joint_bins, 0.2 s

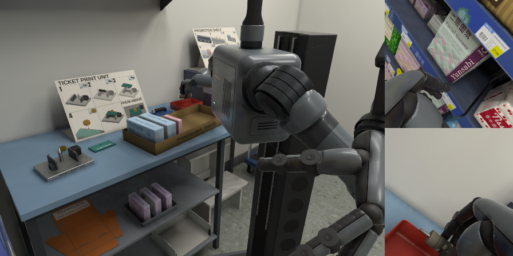R joints -50 39 51 89 46 -31 20, 104 -856 86, 16 -30 -94, 44 -83 34, 16, tips 17 29 123, 25 62 125, 6 62 124, -14 43 56. L joints -40 23 92 129 -94 86 -102, 226 536 349, 87 -28 -40, -11 -91 41, 96, tips 17 13 122, 29 -106 123, 6 -107 125, -18 -107 121. Torso joints 658. Camera 367 745 542, -18 -90 -39, -98 19 0

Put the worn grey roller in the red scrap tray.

137 122 122 121 119 134 128 4 128 128 128 128 128 128 128 128 128 128 128 128 128 128 128 128 128 128 128 255 128 128 128 128 128 128 128 128 128 128 128 128 128
